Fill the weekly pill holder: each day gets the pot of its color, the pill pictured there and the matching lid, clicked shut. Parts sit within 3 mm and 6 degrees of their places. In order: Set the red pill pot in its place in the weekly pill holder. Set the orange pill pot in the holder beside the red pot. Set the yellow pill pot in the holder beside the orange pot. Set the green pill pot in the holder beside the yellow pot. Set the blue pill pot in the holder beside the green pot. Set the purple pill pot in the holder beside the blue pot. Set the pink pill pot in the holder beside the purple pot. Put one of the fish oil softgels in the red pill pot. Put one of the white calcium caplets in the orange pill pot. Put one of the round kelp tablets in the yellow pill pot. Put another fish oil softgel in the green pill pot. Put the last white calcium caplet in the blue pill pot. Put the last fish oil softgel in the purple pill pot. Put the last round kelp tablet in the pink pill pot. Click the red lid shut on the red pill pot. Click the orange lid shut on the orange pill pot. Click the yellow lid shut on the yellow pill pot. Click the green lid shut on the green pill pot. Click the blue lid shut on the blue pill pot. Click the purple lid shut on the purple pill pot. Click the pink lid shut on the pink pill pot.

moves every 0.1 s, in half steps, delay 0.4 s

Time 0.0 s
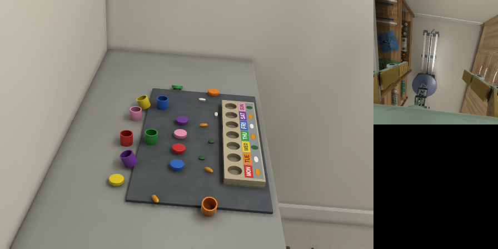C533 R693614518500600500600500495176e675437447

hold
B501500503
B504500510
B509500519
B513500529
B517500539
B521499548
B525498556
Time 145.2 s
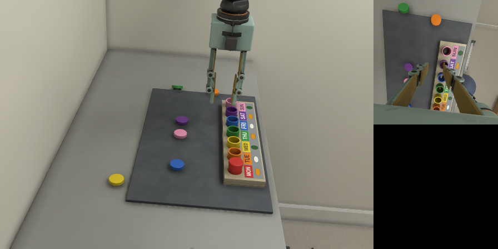C533 R539665559500600498600500495053e584487504

R492526596
R493530581
R495530551
R497528522
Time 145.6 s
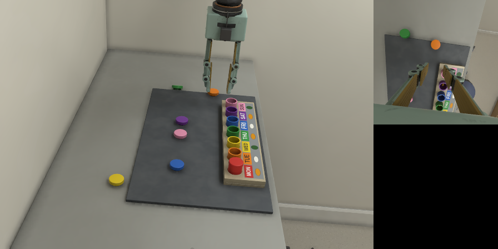C533 R537668582500600498600500495053e583497517

R498518505
R498512501
hold
hold
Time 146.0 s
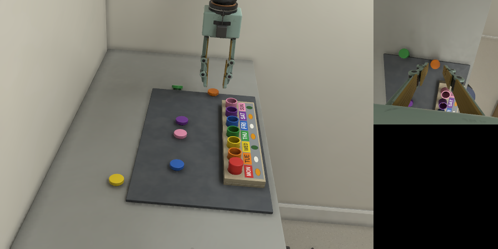C533 R536673598500600497600499495053e582508528

hold
R500510500
R500520500
R498522501
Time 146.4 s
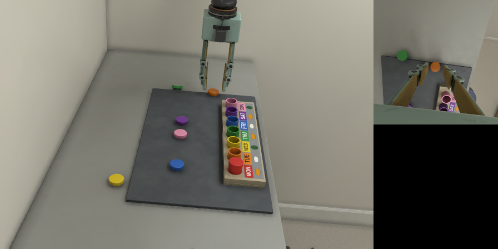C533 R536676599500600499600500495053e581509529

R500516500
hold
hold
hold
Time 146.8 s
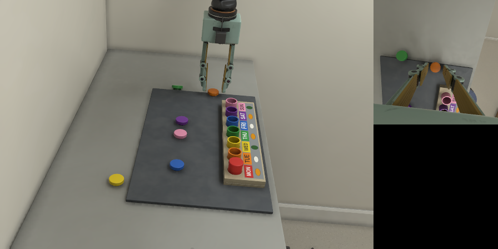C533 R536678599500600500600500495053e581510529

R500500500500500500473
hold
hold
hold
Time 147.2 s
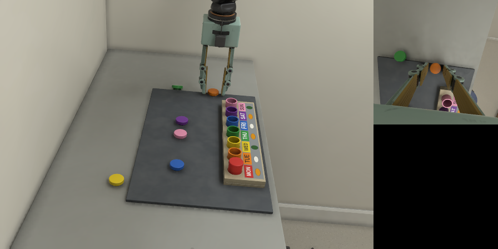C533 R536680599500600500600500495053e580511530

hold
hold
R500492500
R500474500
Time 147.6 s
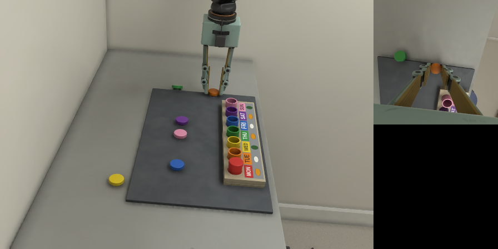C533 R536680599500600500600500495037e580511530

R500458483
R503448454
R508452427
R510462409
R508476399
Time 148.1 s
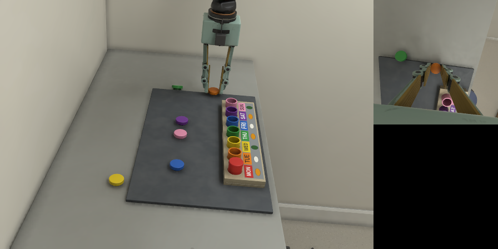C533 R536679599500600500600500495037e581510529

R509482395
R511486394
R511488394
R509490395
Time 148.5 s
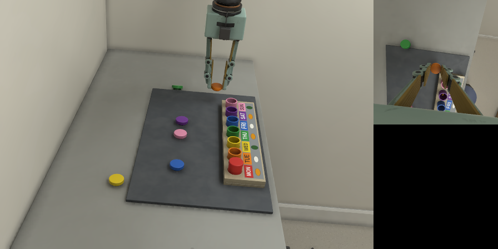C533 R537668585499600501600501495037e583498518

R509490395
R511494394
R511494394
R509496395
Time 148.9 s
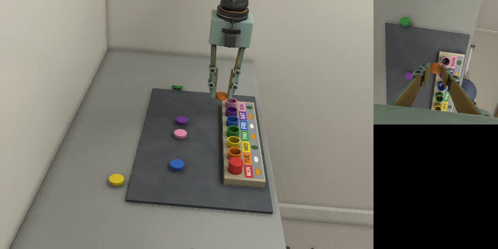C533 R539665563499600502600501495037e584487504

R511498394
R509502395
R509504395
R508508399
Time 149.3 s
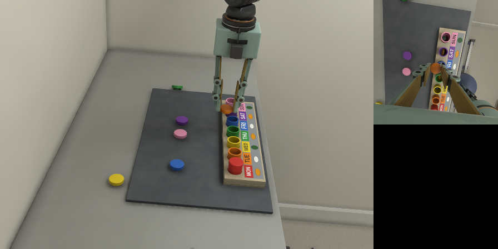C533 R541663540499600502600501495037e585479492

R508512406
R506518428
R505520460
R502518487
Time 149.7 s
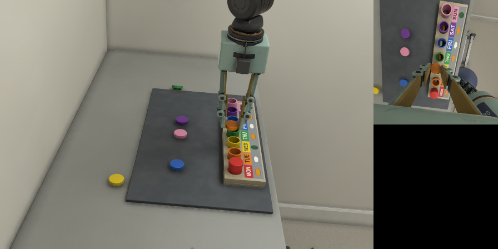C533 R543663520500600502600500495037e585474480

R499514498
R498508501
hold
hold
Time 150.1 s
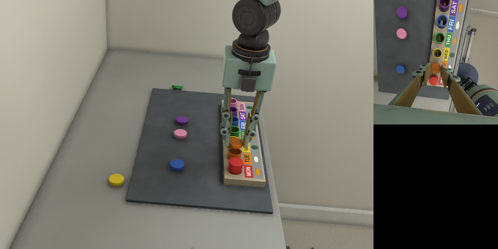C533 R545667502500600501600500495037e581473473

hold
R500504500
R500506500
R500508500
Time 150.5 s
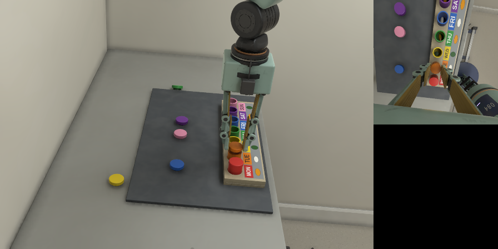C533 R545668502500600499600500495037e580475475

R500508500
R500512500
R500514500
R500516500
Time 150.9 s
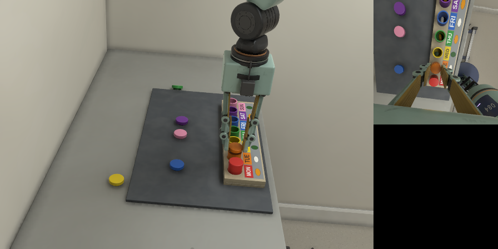C533 R544669502500600500600500495037e580475475

R500522500
R500522500
hold
hold
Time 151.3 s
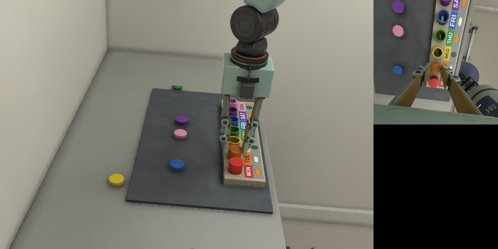C533 R544671502500600500600500495037e578476477

R500510500500500500505
R500502500500500500513
hold
R500498500
hold
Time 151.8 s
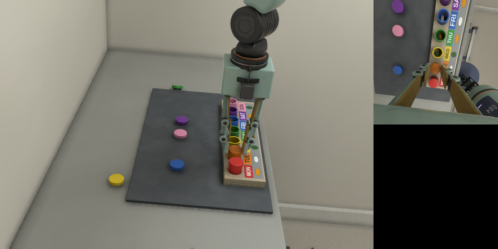C533 R545671502500600500600500495037e578476477

R500496500500498500500
R497484499500488500500
R490470497500478500500
R464468489500470500503
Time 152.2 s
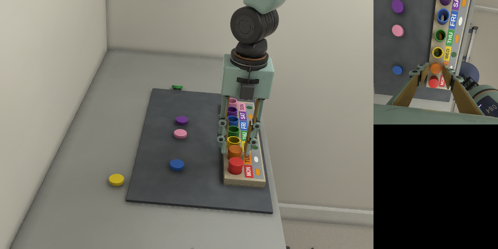C533 R545671502500600500600500495050e578476477

R436478481500466500500
R421488475500464500500
R421492475500464500500
R419498476498464501500
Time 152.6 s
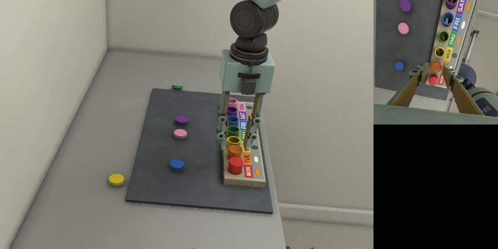C533 R543667501500600500600500506050e580474474

R418502474499464503500
R421502475499464503500
R420502473499464503500
R419506476499464503500
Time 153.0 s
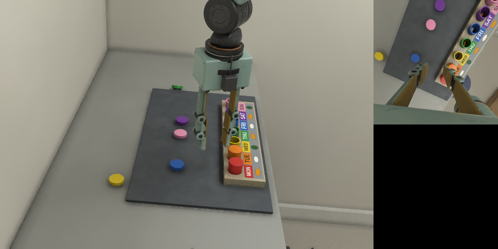C533 R527664496501600500595499533053e574475468

R421506475499464504500
R419510476498464505500
R418510474497464503500
R421512475499464503500
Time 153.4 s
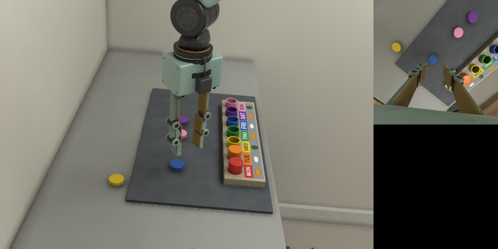C533 R509665491502600500582498557053e565479464

R421514475499464504500
R422518477499464504500
R424520477499464504500
R427528475499464504500
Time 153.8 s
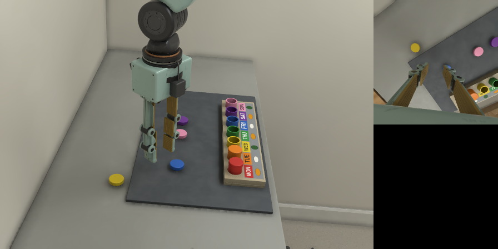C533 R492667486502600500564499577053e555485461

R433536479499466504500
R457536488499474503500
R483528495499482503500
R497516499499490504500
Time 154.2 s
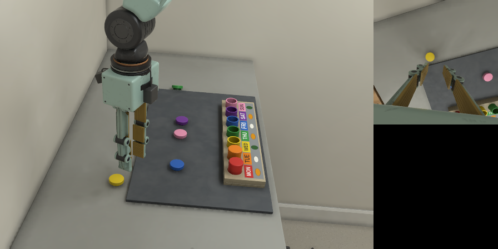C533 R475670480501600500540499592053e545492458

R502512499
hold
hold
hold
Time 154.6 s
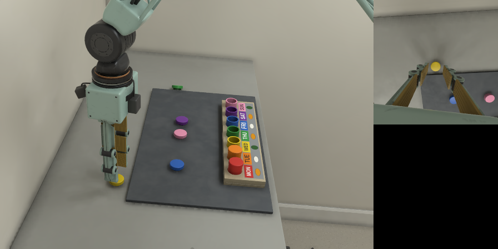C533 R467677478501600500523500597053e537500457

hold
R500512500
R500520500
R500522500
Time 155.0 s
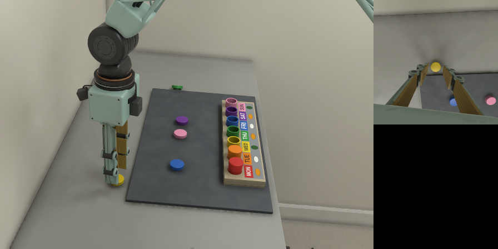C533 R468678478500600500523500597053e536500457

R500514500
R498508501
hold
hold
R500498500500500500473
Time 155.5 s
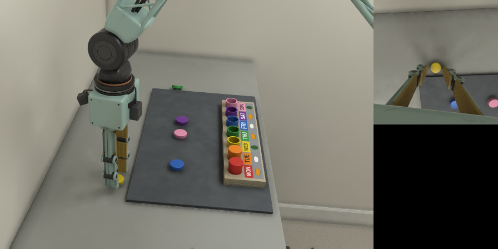C533 R468681478500600500523500597053e535502458

hold
hold
hold
hold
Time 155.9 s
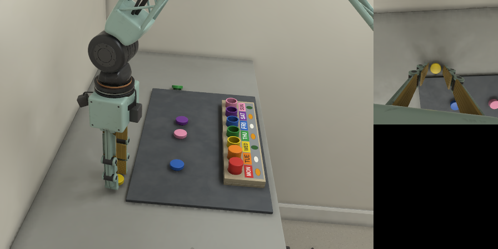C533 R468682478500600500523500597053e534502458

hold
R500498500500502500500
R503484501500512500500
R508466504500522500500
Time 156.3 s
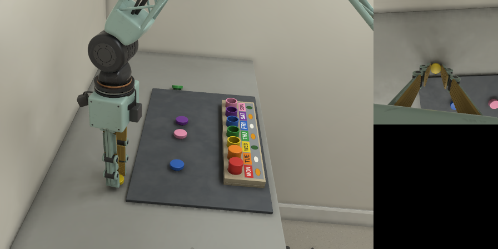C533 R468682478500600500523500597037e534502458

R528452513500530500500
R554452525500534500500
R572460534500536500500
R577468538499536498500
R577478538499536496500
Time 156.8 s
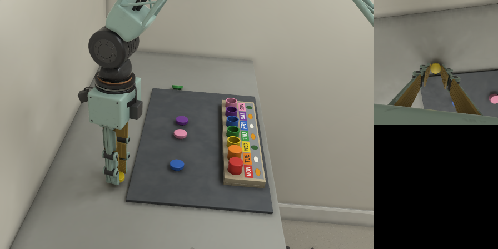C533 R468679479500600500531500595037e536500458

R577480538499536496500
R580484539501536496500
R582486539501536496500
R580488539501536496500
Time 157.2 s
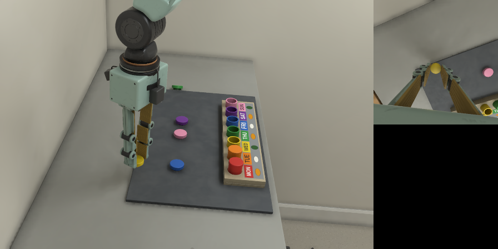C533 R482670485498600500555501584037e549490460

R580490539501536496500
R582492539501536496500
R582494539501536496500
R580496539501536496500
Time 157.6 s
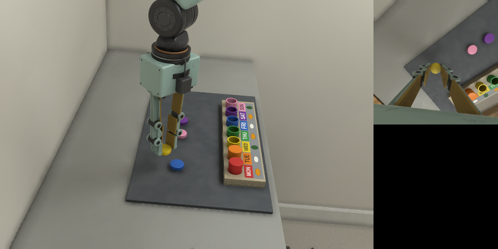C533 R497666492498600500573502568037e559483465

R580498539501536496500
R583498540501536497500
R581502541501536497500
R580508539501534496500
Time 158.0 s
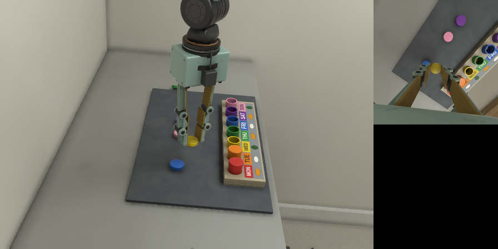C533 R517664501499600499590502543037e570478470

R574514535501534496500
R549518525502528495500
R524520513503518497500
R506518504503508497500
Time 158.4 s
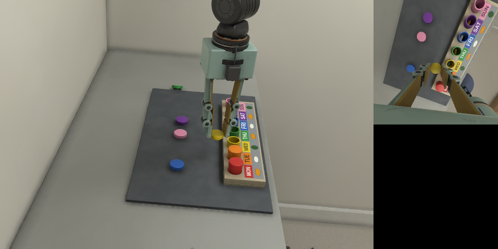C533 R534664510498600499599502517037e580475476

R502510499501502497500
R497504499
R498502501
hold
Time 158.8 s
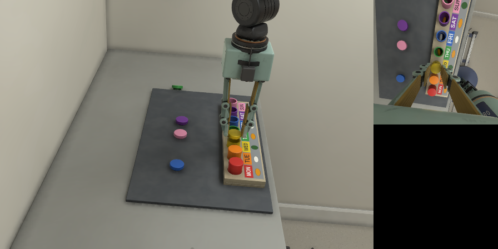C533 R545667515499600499600501497037e583476482

hold
R501502502
R501506502
R501508502
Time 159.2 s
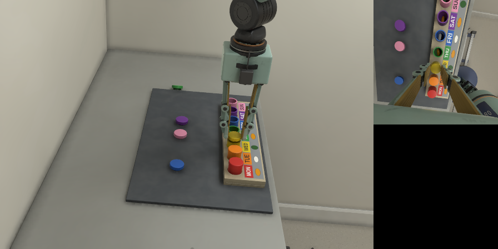C533 R545669515500600500600500495037e582477482

R500510500
R500512500
R498514501
R500518500
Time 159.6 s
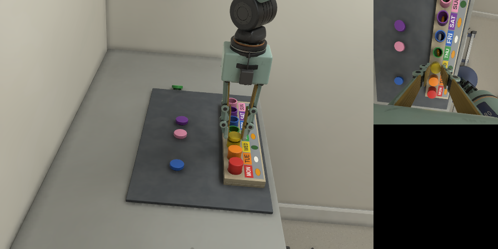C533 R545669516500600500600500495037e582477483

R500522500
R500524500
hold
hold
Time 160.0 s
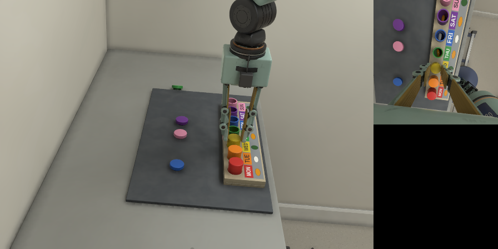C533 R545671516500600500600500495037e580478484

R500514500500502500505
R500506500500502500513
R500504500500500500500
hold
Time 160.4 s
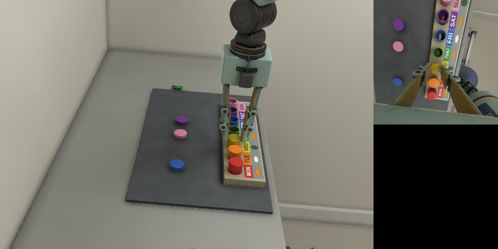C533 R545671516500600500600500495037e580478484

hold
R500496500
R499484503496500501500
R495470510494500500500
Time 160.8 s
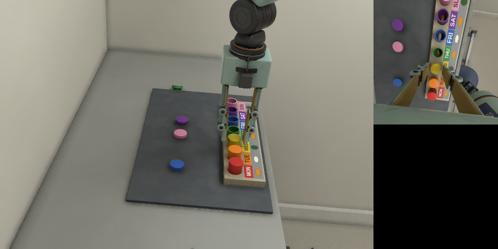C533 R545671516500600500600500495047e580479484

R483468540492500501503
R468476571491500499500
R459486593489502500500
R457492598490502502500
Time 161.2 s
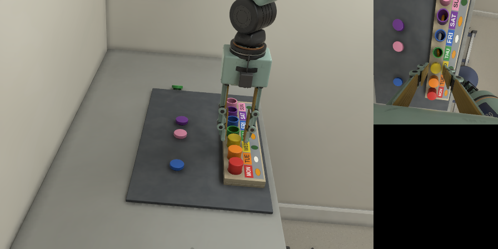C533 R545670516500600499600500495050e581478484

R456498601492500501500
R456500601492500503500
R456502601494502502500
R458502602494502502500
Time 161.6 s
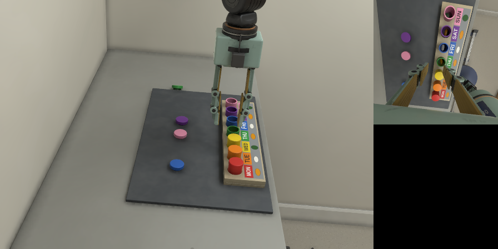C533 R539664528500600492600500494053e583480490

R455504599494500502500
R456506601494500502500
R456508601495502504500
R456510601493502505500
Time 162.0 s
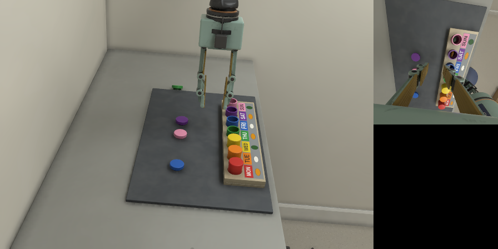C533 R530664550500599485600499494053e580490504

R456512601493502505500
R456514601494502502500
R457518600494502502500
R457522598495502504500
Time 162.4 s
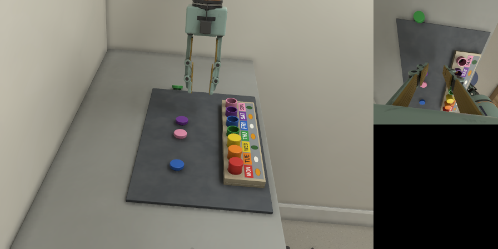C533 R521664571500598478600499494053e575504519

R460528589493502505500
R466532576493502505500
R479534548
R490528520499500503500
